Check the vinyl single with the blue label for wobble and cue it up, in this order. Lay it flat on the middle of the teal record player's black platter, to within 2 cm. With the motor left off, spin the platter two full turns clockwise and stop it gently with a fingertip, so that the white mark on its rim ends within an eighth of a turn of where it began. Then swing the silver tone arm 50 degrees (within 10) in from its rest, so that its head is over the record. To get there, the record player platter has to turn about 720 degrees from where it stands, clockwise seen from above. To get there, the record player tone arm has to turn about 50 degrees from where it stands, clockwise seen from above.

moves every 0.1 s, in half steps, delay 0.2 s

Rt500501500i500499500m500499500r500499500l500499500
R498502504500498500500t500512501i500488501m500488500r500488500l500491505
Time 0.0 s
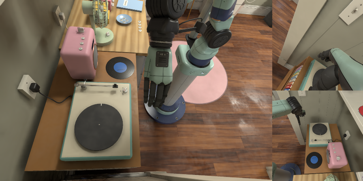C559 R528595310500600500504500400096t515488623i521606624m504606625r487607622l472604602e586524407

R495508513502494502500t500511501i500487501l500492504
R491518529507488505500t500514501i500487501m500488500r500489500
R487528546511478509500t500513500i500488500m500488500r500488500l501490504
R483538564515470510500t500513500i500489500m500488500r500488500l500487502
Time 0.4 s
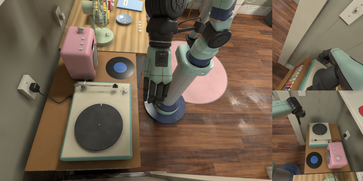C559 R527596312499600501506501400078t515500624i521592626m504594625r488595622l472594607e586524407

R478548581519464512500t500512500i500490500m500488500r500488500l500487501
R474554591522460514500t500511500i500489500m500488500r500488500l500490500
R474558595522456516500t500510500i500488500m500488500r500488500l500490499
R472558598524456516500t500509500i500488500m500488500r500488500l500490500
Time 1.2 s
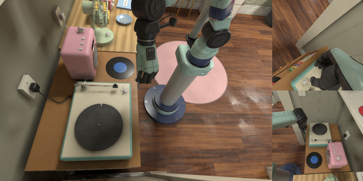C559 R519612339479596518544526414028t515525625i521568626m504569625r488570622l473571609e583526411

R474558599524456516500t500502500i500499500m500499500
R474560599524456516500i500501500e490506519
R474558599524456516500
R474558599524456516500
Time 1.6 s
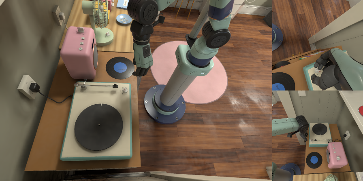C559 R513623357464590523562542434023t515528624i521566626m504566625r488568622l472570609e582526413

R474558599524456516500
R472560599522456514500
R470564596520458514500
R467570588517464512500
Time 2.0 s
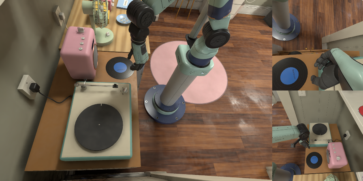C559 R508632373451584524571554456024t515527624i521567626m504566625r488568622l472570609e581527416

R462578576515472510500
R458582563511482507500
R457582549
R461572534
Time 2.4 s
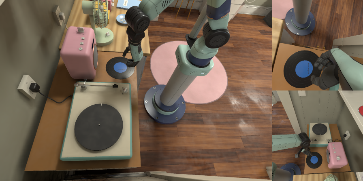C559 R501644385443579522574561471024t515527624i521567626m504566625r488568622l472570609e576529418

R470556523
R481536514
hold
hold
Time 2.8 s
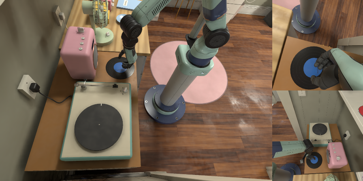C559 R497653389442579522574562472024t515527624i521567626m504566625r488568622l472570609e568534419

hold
hold
R500512500
R502524498
R504536498
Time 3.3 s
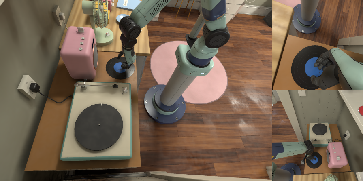C559 R497653389442579522574562472024t515527624i521567626m504566625r488568622l472570609e567535419

R504542498
R502536500
R502526500
R502514500
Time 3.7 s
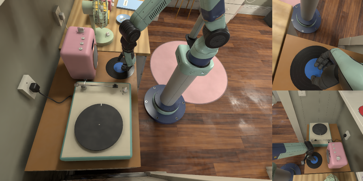C559 R497659389442579522574562472024t515527624i521567626m504566625r488568622l472570609e564537418

Rm500501500
R500506500
hold
R498504500m500504501
